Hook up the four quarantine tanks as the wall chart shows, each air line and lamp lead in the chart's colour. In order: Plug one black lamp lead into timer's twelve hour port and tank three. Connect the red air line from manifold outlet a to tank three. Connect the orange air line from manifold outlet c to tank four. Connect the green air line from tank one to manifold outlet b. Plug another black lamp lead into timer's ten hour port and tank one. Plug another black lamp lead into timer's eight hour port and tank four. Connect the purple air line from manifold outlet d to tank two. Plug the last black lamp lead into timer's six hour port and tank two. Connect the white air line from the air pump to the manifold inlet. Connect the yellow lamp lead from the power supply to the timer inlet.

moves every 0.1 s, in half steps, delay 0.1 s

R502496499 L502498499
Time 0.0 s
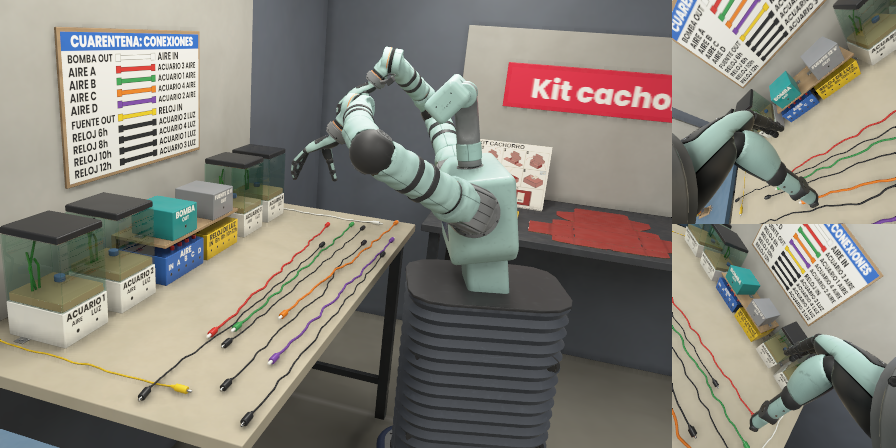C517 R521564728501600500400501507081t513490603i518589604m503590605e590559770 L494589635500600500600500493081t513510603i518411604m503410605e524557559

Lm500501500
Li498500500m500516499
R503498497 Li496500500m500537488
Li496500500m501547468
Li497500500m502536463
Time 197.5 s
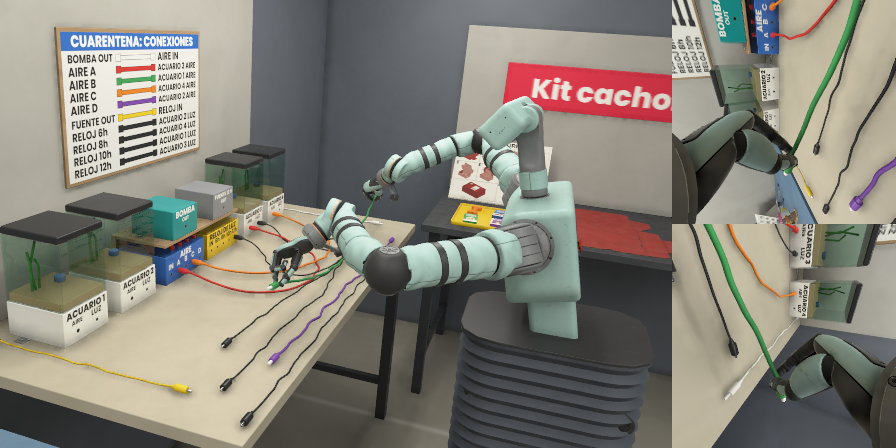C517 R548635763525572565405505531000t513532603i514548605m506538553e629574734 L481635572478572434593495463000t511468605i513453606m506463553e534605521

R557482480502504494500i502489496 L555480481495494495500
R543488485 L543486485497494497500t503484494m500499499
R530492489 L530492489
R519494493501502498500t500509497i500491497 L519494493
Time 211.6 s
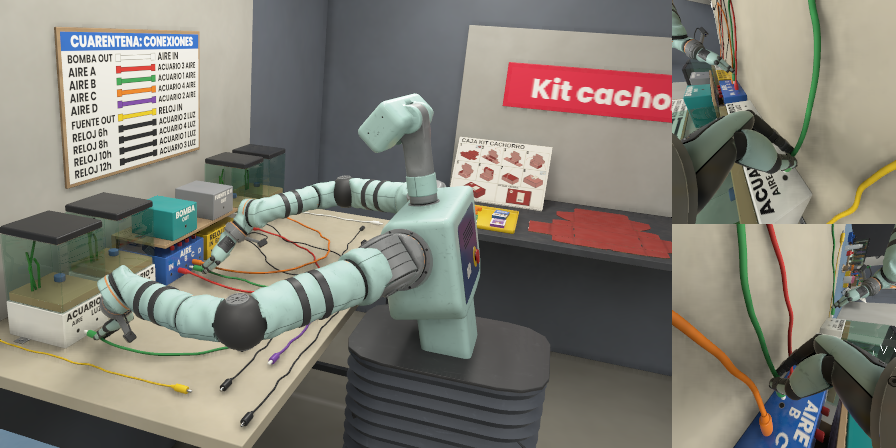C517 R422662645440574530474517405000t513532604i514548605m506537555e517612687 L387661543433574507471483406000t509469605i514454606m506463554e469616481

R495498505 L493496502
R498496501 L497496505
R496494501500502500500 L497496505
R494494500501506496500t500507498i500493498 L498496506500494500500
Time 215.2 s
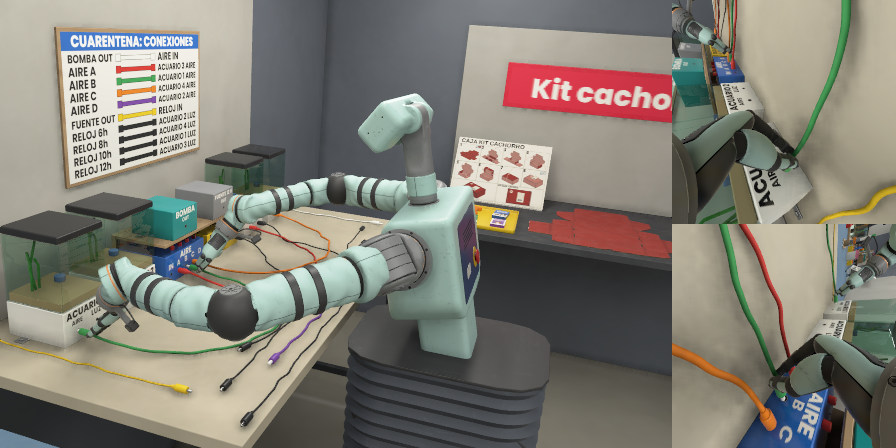C517 R419661645453581535462518409000t514533605i513549606m506537554e512608682 L383661545436577496485482403000t510470606i514455606m506463554e466614486

R495492509496490491500t499507497i502491497m500500501
R494494509498492493500t499509497i502490497m499500500
R494496507t499510496i502488496m500500499
R494498507t498511496i501487495
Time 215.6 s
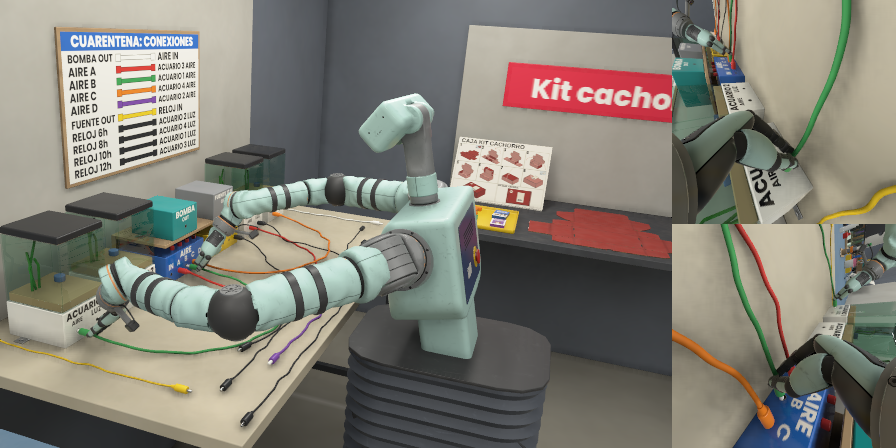C517 R419660646456584531469518407000t516533604i514549606m505537554e511609681 L383661545436577496485482403000t510470606i514455606m506463554e466614486

Rt498512496i502486495
R496498507t498513495i502484494
hold
hold
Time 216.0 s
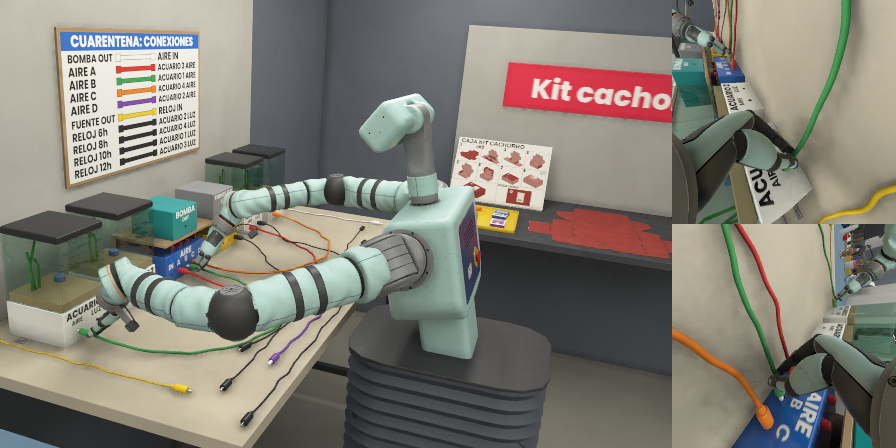C517 R419660645456584531469518407000t517534604i513549606m506537553e510609681 L383661545436577496485482403000t510470606i514455606m506463554e466614486

R505498505t498513495
R512496503
R519494499
R525490492t498511496i502487495 Lt503486496i501510497m500500501
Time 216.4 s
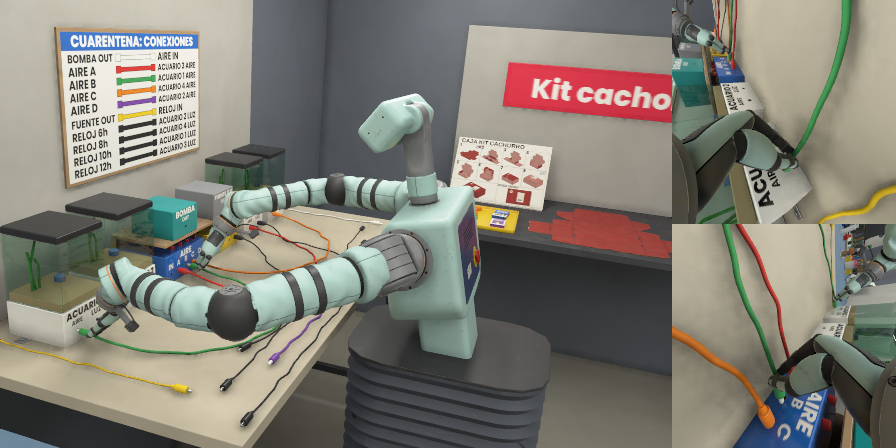C517 R420660646456584531468518407000t516534604i513549606m506537553e512608683 L383661545436577496485482403000t510470606i514455606m506463554e466614486

R520488493t498507498i502491497 Lt503484495i501512496m500499500
R514492495t498509497i502489496 Lt503483495i502513495
Rt497506498i501492497 L501496502t504482494i503515494m500500499
Rt498506498 Lt504486496i502511496m500500499
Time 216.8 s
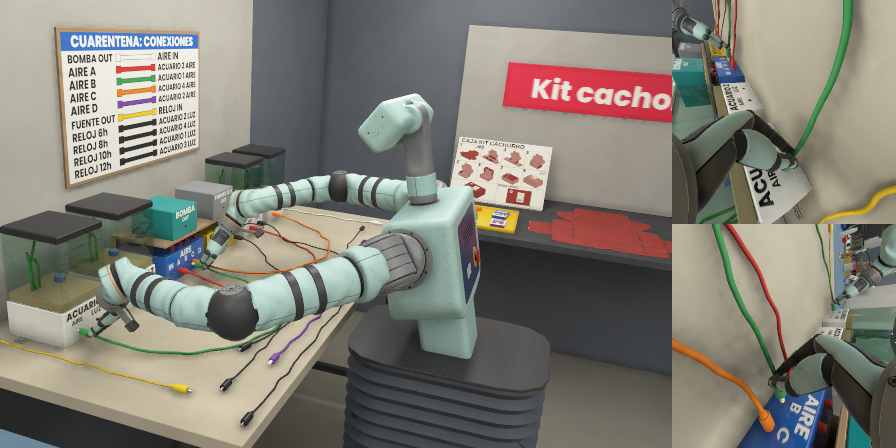C517 R423659644455584532468518407000t516533604i513549606m506537553e513607684 L383661545436577496485482403000t510469606i514454606m506462554e466614486

R504496501m500500501 Lt503488496i501511496
hold
Lt503486496i501512496m500500501
Lt503488497i501511497
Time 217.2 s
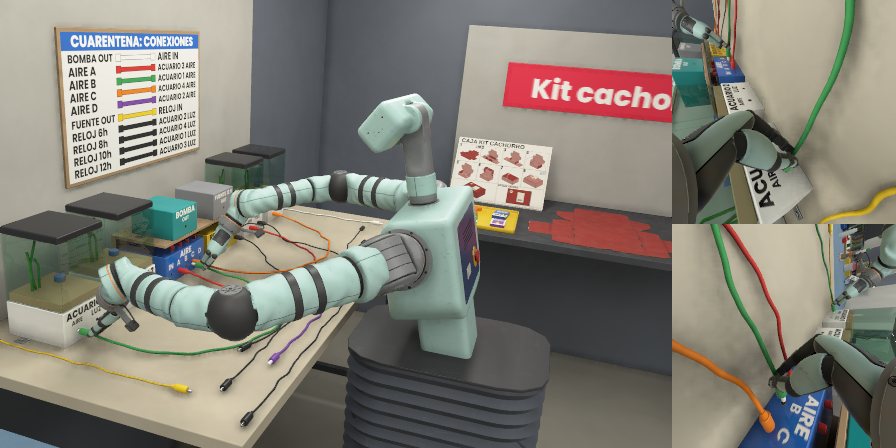C517 R423659644455584531468518407000t515533604i513549606m506537554e513607684 L383661546436577496485482403000t510469606i514454606m506462553e466614486

hold
Lt503486496i501512496
R502498501 Lt503483495i502513495m500500499
R498500501 Lt504481494i503515495
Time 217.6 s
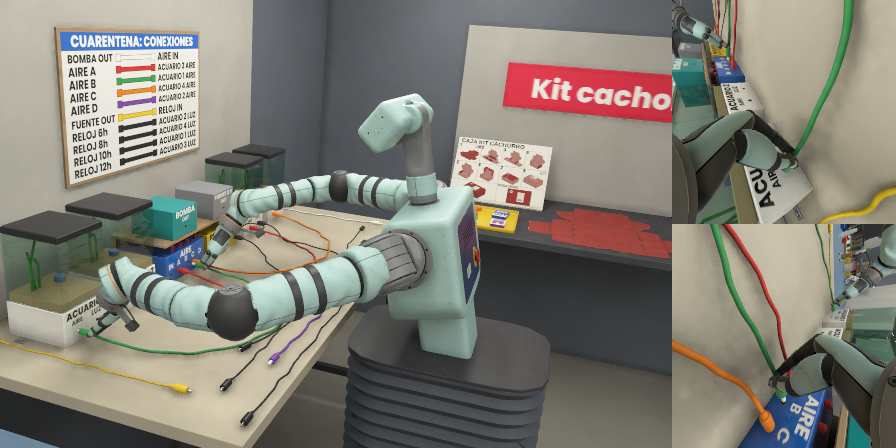C517 R423659644455584531468518407000t515533604i513549606m506537554e513607684 L383661546436577496485482403000t510470606i514455606m506462554e466614486

R495502503 Lt504480494i503516494
R493502504 Lt503483494i500516494m500500499
R491502504 Lt502482493i498517493
R491500502 Lt504480493i502518493
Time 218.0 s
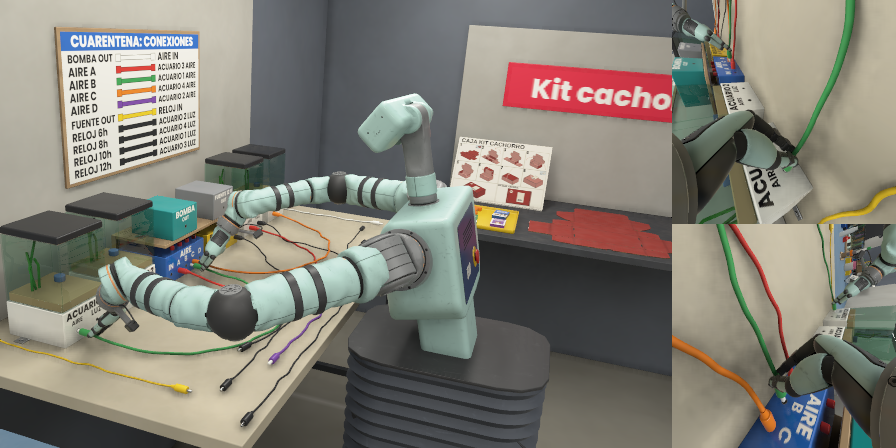C517 R421660645456584531468518407000t515533604i513549606m506537554e512608683 L383661545436577496485482403000t510469606i514455606m506462553e466614485

R493498504
R495496503
R495498503
R497500503502500507500
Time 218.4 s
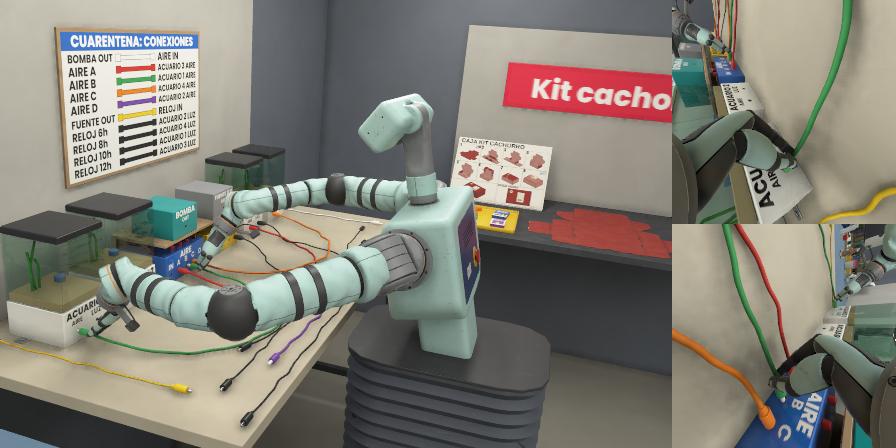C517 R419660646456584531468518407000t515533604i513549606m506537554e511609681 L383661545436577496485482403000t509469606i514455606m506462553e466614486

R499502504505498512500
R497500503504498509500t498508497i501490497
R495500505t498509497i502489497 Lt505482494i503515494
Rt498510496i502487496m500500499 Lt504486496i502511496
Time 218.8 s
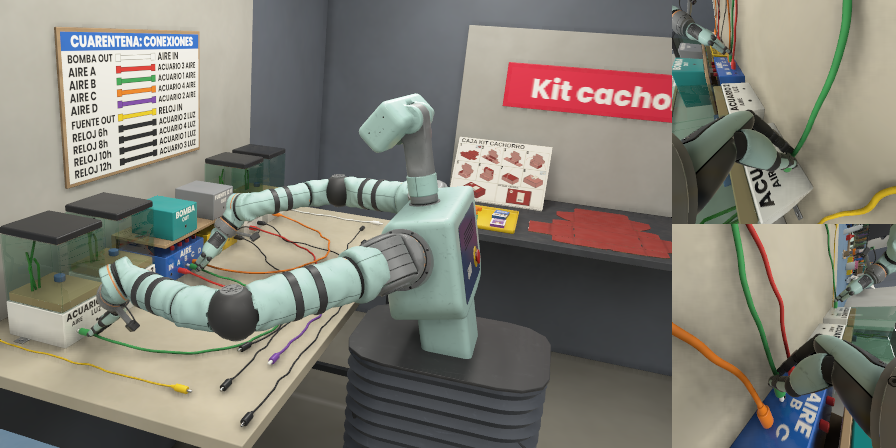C517 R419661645451581533468518407000t516534604i513550606m506537554e512610682 L383660545436577496485482403000t509469606i514455606m506462553e466614486

Rt498511496i503486495 Lt504487497i502510497m500500501
R496500507t498513495i503485494
Ri503484494
Ri501484494 Lm500500501
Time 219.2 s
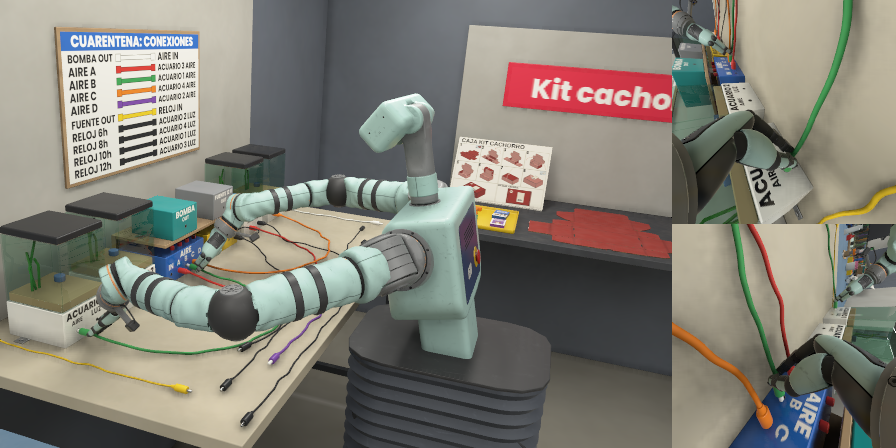C517 R419661646451581533468518407000t518534604i515549606m506537553e512610682 L383660545436577496485482403000t510469606i514454606m506462553e466614486

R499498504
R506498502 Lt504486496i501512496
R512496501 Lt504487496i501511496
R519496499 Li501512496
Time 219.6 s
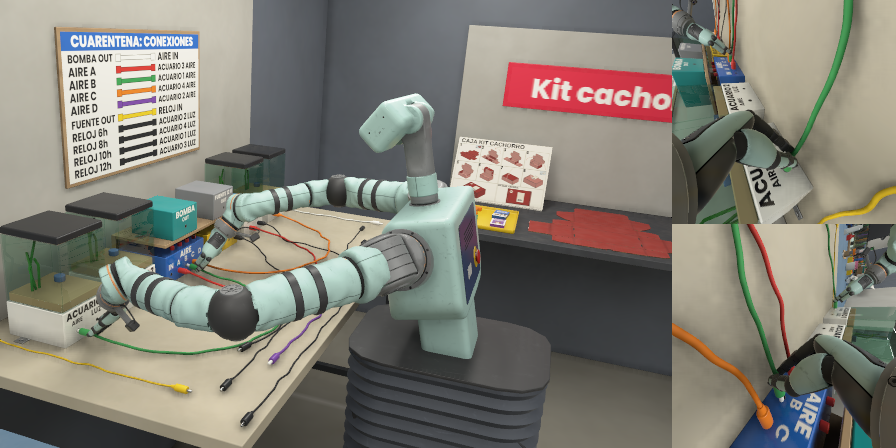C517 R419661646450580533468518407000t516534604i513549606m506537553e512610683 L383661545436577496485482403000t510469606i514454606m506462554e466614486

R524492494t498509497i502489496m500501499e508488510 Lt504485495i502513495
R520490493t497506498i501492497 Lt504483494i502513495m500500499
R513490497t498507498i502491497m499500500 Lt504481494i502515494
Rt498506498i501492497m500499501 Lt503484495i500514495
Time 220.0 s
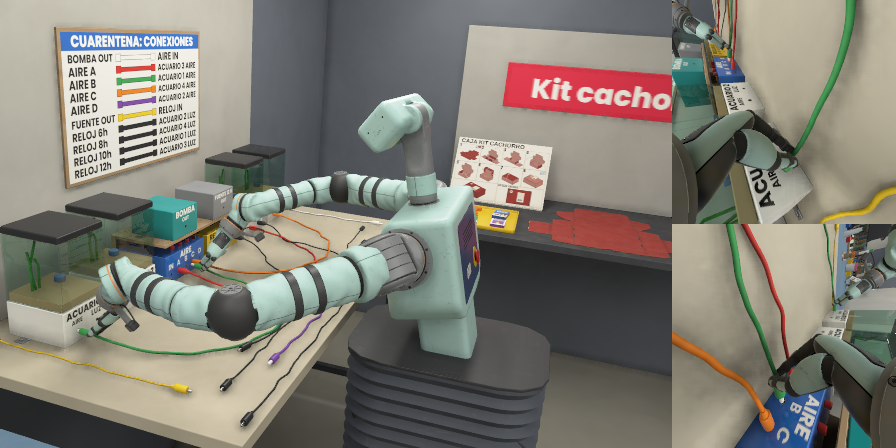C517 R423660644450580533468518407000t515533604i513549606m506538552e514607685 L383661546436577496485482403000t511469606i516454606m506462554e466614486

Rm500499502 Lt503487496i500511496
hold
Lt504485496i502512496
Lt503486496i501509497
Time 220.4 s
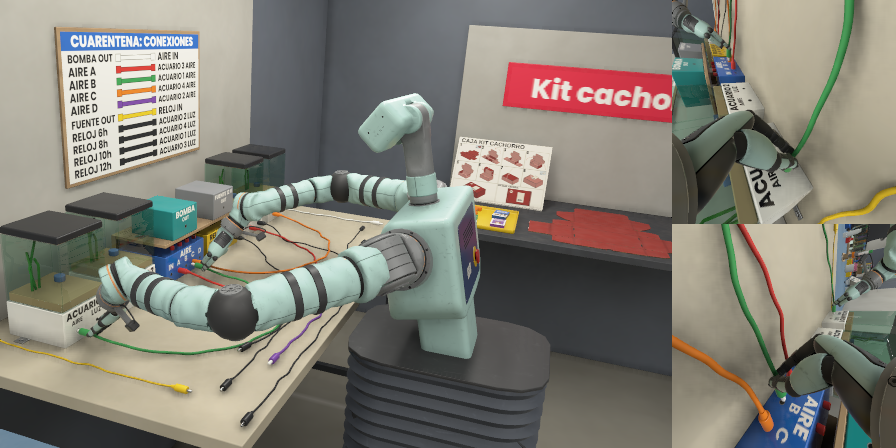C517 R423659644450580533468518407000t515533605i513549606m506537554e514607685 L383661546436577496485482403000t510470606i515456606m506462553e466614486

Lt503485496i501510497m500500501
Lt503484495i501511496
Lt503485496i501510497m499500500
Lt503485496i501512496
Lt504483495i502514495m500500499
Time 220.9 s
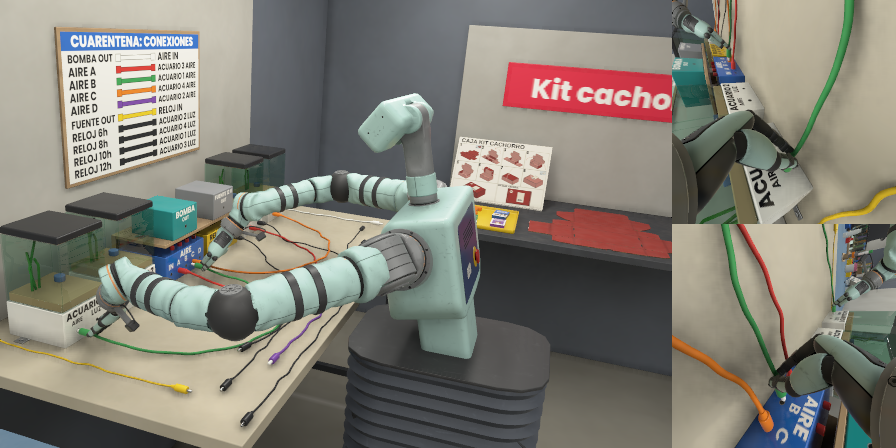C517 R423659644450580533468518407000t515533605i513549606m506537554e514607685 L383661545436577496485482403000t510470606i514455606m505462554e466614486

L501498502t504481494i503515494
Lt504480493i503517493
L499498504t504478492i503518492
L497496503t504478492i503519492
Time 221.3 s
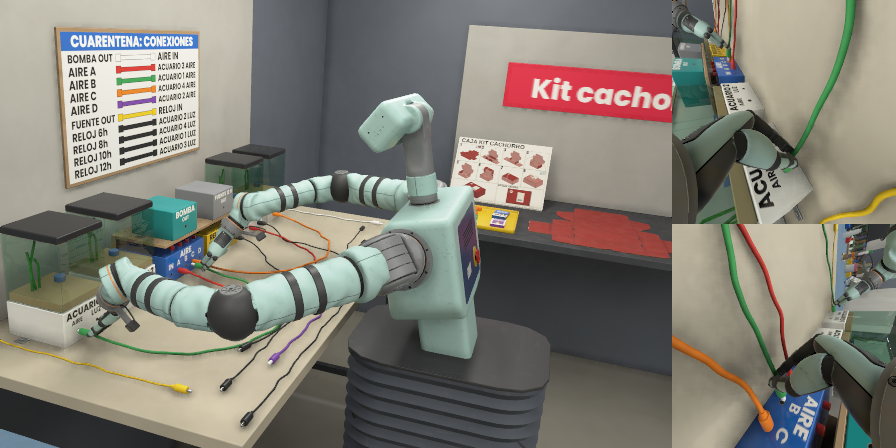C517 R423659644451580533468518407000t515533605i513549606m506537554e514607685 L383661546436577496485482403000t510469606i515455606m505462553e466614486

L495496505
L493496504
R502498501 L490498506
L488498505
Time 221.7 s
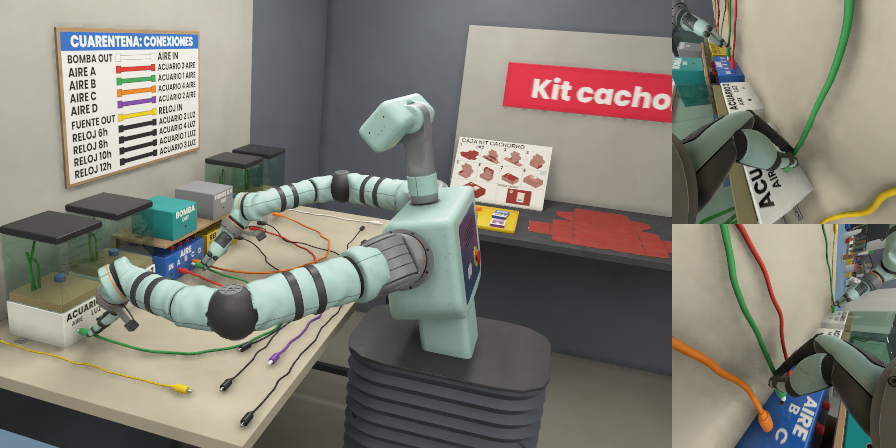C517 R423659644450580533468518407000t515533605i513549606m506537554e514607685 L382661546436577495485482403000t511469606i514454606m505462553e465615487

L488496505
L486496507
L484498506
L486498505
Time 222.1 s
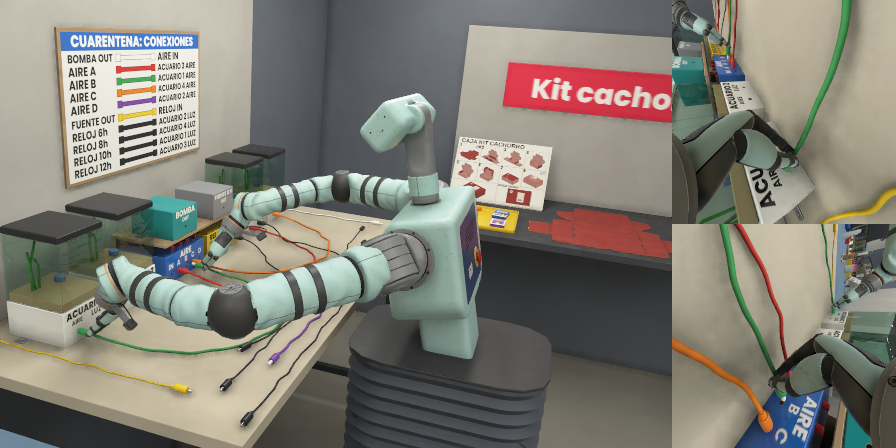C517 R423659644450580533468518407000t515533605i513549606m506537554e514607685 L381661546436577496485482403000t511470606i514455606m505462553e465615489

L486498505
hold
hold
L493500504
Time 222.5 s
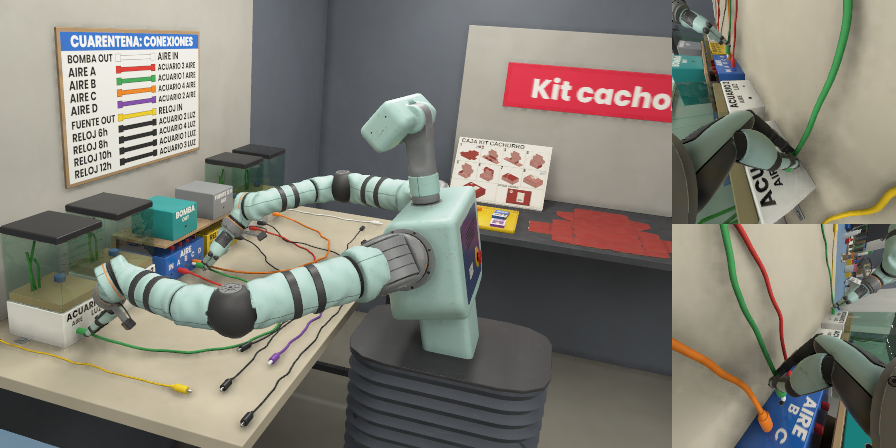C517 R424659644450580533468518407000t515533605i513549606m506537554e514607685 L381661546436577495485482403000t512471606i514456606m505462553e464615489

L498500501t502482494i502512495m500500501
L502498501t502494497i500500499m500500505
L506496500t501503498i499491500m500502507
L508488500t502505498i499489499m500501507
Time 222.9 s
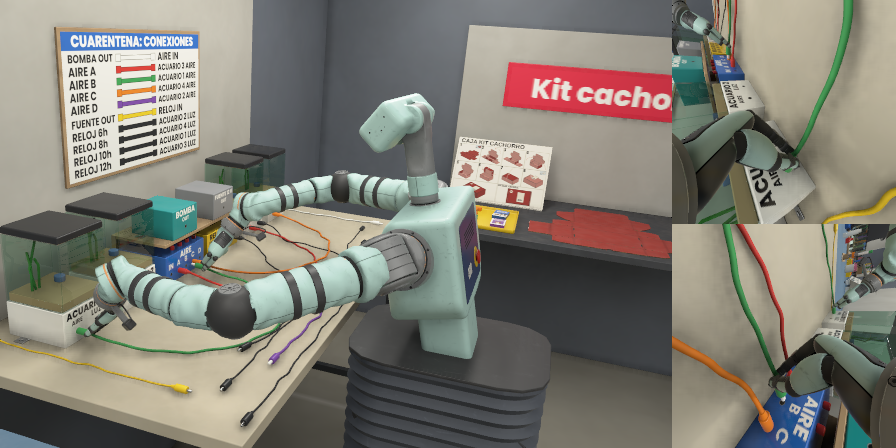C517 R423660644451580533468518407000t515533605i513549606m506537554e514607685 L381661546436577495485482403000t511472606i514455605m505463556e465615488

L513476499i499489499m500501504
L516460500i499495500m500500502
L518452501t500501500m500500501
L516456502
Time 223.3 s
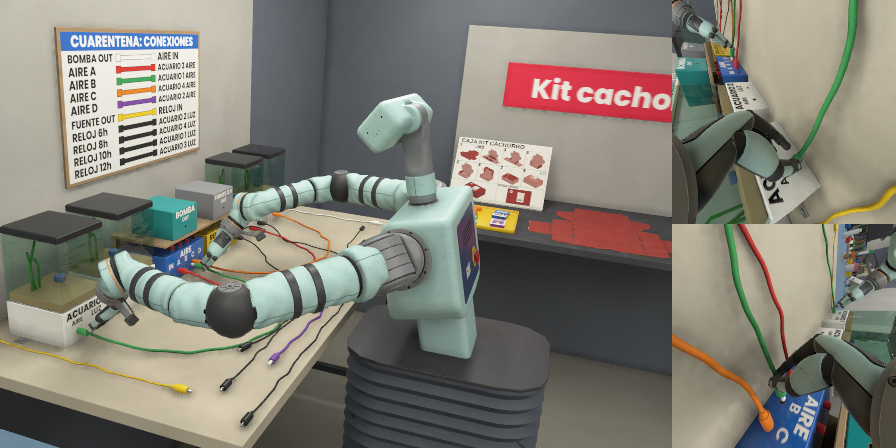C517 R423659644450580533468518407000t515533605i513549606m506537554e514607685 L383655546436576496485482403009t513476604i513445605m505464561e466611485

L512464501i500501500
L510474503e498484501
L508482502
L506490500
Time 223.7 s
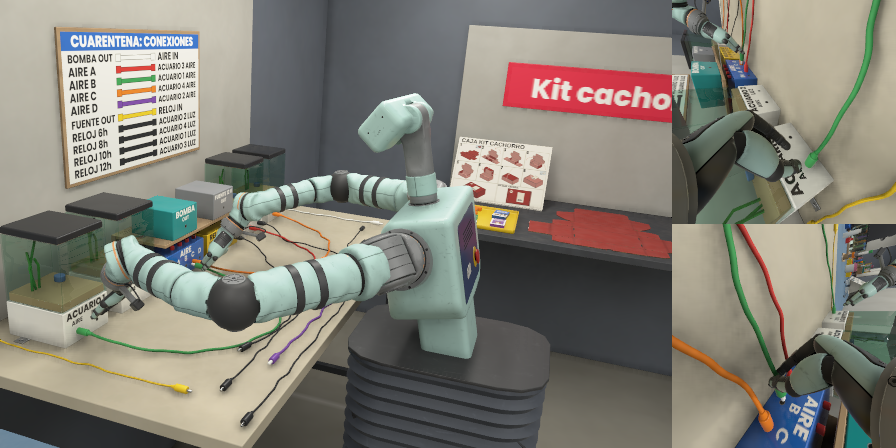C517 R423659644451580533468518407000t515533605i513549606m506537554e514607685 L385649547436577496485482403009t513476604i513445605m505464562e467607483

hold
hold
hold
R499498502
R495500503
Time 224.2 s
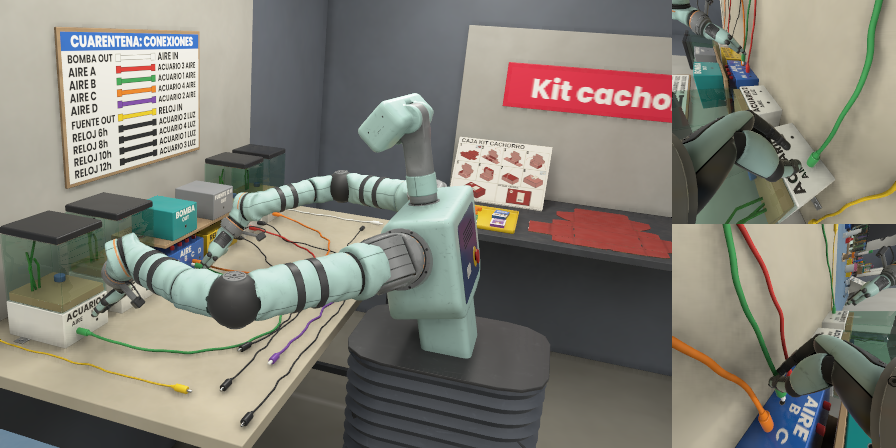C517 R423659644451580533468518407000t515533605i513549606m506537554e514607685 L386648546436577496485482403009t513476604i513445605m505464562e467607483

R493500502
R493500504
R493498504
R495496503
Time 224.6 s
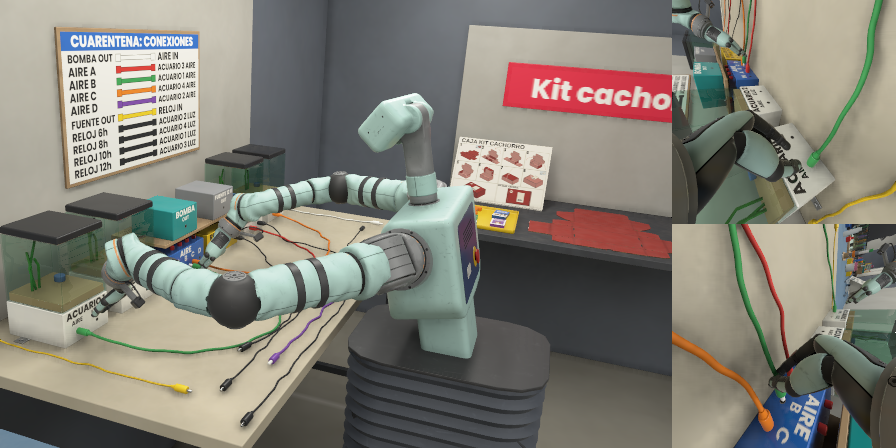C517 R421660645451580533468518407000t515533605i513549606m506537554e513608684 L386648546436577496485482403009t513476604i513445605m505464562e467607483

R496496501
R496498501
R498500501500504506500
R498500501503506511500
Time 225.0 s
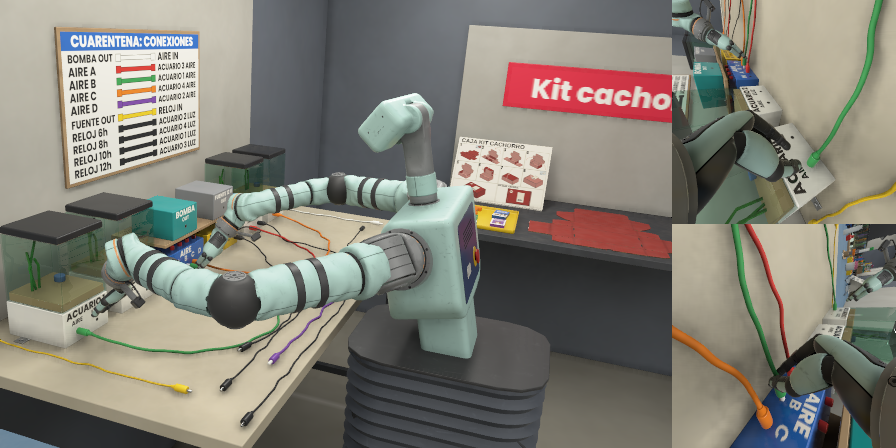C517 R419660645450580533468518407000t515533605i513549606m506537554e513609683 L386648546436577496485482403009t513476604i513445605m505464562e467607483

R498498501t499507498i502491498
R495498503t499509497i502490497
Rt499510496i502488496m500501499
Rt498512496i501487495
